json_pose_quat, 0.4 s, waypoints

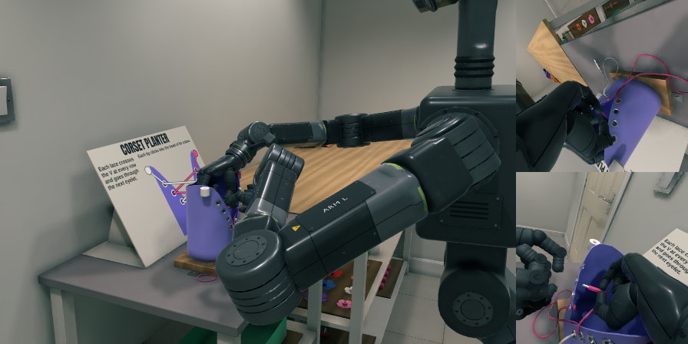R 537 22 136, -9 41 -91, 56 77 29, 0, tips 17 36 106, 19 52 108, 6 44 67, -10 42 59, -21 40 54. L 472 40 152, 93 -13 -34, 30 81 50, 7, tips 18 -31 106, 18 -63 108, 7 -44 74, -10 -40 66, -21 -39 60. Base. Camera 13 965 500, 39 -89 -25, -92 -40 1
{"right": {"position": [0.537, 0.022, 0.136], "rotation": [0.105, -0.279, -0.936, -0.189], "gripper": 0.000, "thumb": [0.017, 0.036, 0.106], "index": [0.019, 0.052, 0.108], "middle": [0.006, 0.044, 0.067], "ring": [-0.010, 0.042, 0.059], "little": [-0.021, 0.040, 0.054]}, "left": {"position": [0.472, 0.040, 0.152], "rotation": [0.561, 0.282, 0.769, 0.121], "gripper": 0.007, "thumb": [0.018, -0.031, 0.106], "index": [0.018, -0.063, 0.108], "middle": [0.007, -0.044, 0.074], "ring": [-0.010, -0.040, 0.066], "little": [-0.021, -0.039, 0.060]}, "base": [0.000, 0.000, 0.000]}

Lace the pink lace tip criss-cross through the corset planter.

{"right": {"position": [0.533, 0.027, 0.136], "rotation": [0.095, -0.293, -0.931, -0.197], "thumb": [0.017, 0.039, 0.105], "index": [0.019, 0.049, 0.106], "middle": [0.006, 0.044, 0.066]}, "left": {"position": [0.479, 0.049, 0.150], "rotation": [0.590, 0.385, 0.686, 0.184], "middle": [0.007, -0.044, 0.073]}}
